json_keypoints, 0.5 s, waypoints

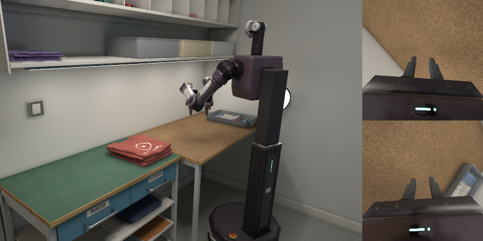R 523 4 976, 36 -22 -91, 77 -48 42, 31. L 590 115 976, 37 -22 -90, -77 48 -43, 30. Base. Camera -1160 1354 1517, 80 -53 -28, -54 -84 3
{"right": {"points": [479.4, 30.9, 1085.0, 503.0, 16.2, 965.5, 542.5, -8.1, 987.2]}, "left": {"points": [545.9, 141.8, 1084.9, 570.6, 126.9, 965.8, 608.9, 103.2, 987.2]}, "base": [0.0, 0.0, 0.000]}

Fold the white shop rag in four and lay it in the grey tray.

{"right": {"points": [481.6, 30.0, 1083.9, 505.1, 15.4, 964.3, 544.6, -9.0, 986.0]}, "left": {"points": [548.1, 140.8, 1083.8, 572.7, 126.0, 964.6, 611.0, 102.3, 985.9]}, "base": [-5.9, -0.9, 0.025]}
